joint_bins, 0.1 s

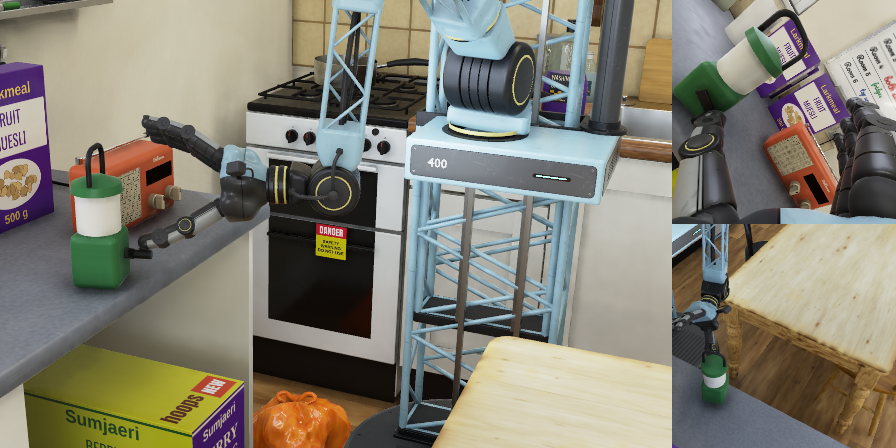R joints 12 43 -7 135 -128 83 -144, 568 -399 131, 35 -94 -3, -53 -22 82, 152, tips 0 -92 176, 30 90 178, 0 90 178, -30 90 178. Torso joints 522. Camera 1741 360 555, -88 -34 -33, -37 93 3

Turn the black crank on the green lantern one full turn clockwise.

129 132 126 128 121 131 133 255 128 128 128 128 128 128 128 128 128 128 128 128 128
